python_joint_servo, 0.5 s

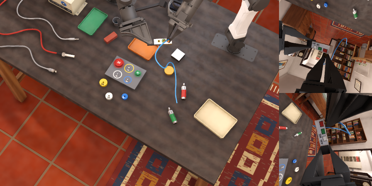R joints 39 -9 105 13 84 96, 373 36 327, 66 68 -32, 32 13 94, 21. L joints 44 -8 73 63 115 32, 346 100 349, 81 -18 -55, 9 98 -19, 8. Camera 1154 408 1799, -36 -19 -91, -45 89 -1
right.servo_j([0.688, -0.160, 1.835, 0.223, 1.468, 1.670])
right.gripper.move(0.021)
left.servo_j([0.762, -0.139, 1.272, 1.097, 2.015, 0.554])
left.gripper.move(0.008)

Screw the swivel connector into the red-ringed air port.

right.servo_j([0.486, 0.244, 1.611, 0.034, 0.669, 1.628])
right.gripper.move(0.011)
left.servo_j([0.268, -0.327, 1.709, 0.584, 0.882, 0.135])
left.gripper.move(0.000)
